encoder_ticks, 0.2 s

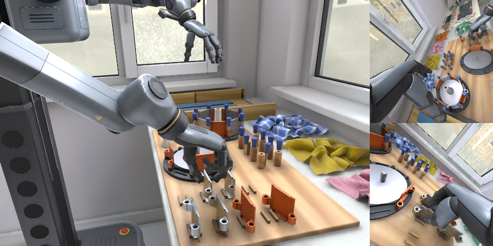R joints -38 73 -13 112 6 -17 64, 385 -450 72, 8 0 -100, 100 -3 8, 18, tips 16 29 124, 25 63 125, 6 64 125, -13 40 67. L joints 76 55 -76 105 -106 47 -158, 499 -30 275, 1 -1 -100, -65 76 -1, 96, tips 17 13 122, 29 -106 123, 6 -107 125, -18 -107 121. Torso joints 756. Base. Camera 236 -916 368, 20 92 -34, 97 -23 -4
1614,2873,1905,3317,2114,1851,2771,18,16,29,124,25,63,125,6,64,125,-13,40,67,2910,2669,1186,3244,843,2580,249,96,17,13,122,29,-106,123,6,-107,125,-18,-107,121,756,0,0,2048

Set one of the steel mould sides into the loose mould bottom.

1628,2867,1890,3308,2111,1848,2765,18,16,29,124,25,63,125,6,64,125,-13,40,67,2910,2670,1186,3244,844,2580,249,96,17,13,122,29,-106,124,6,-107,125,-18,-107,121,756,0,0,2048
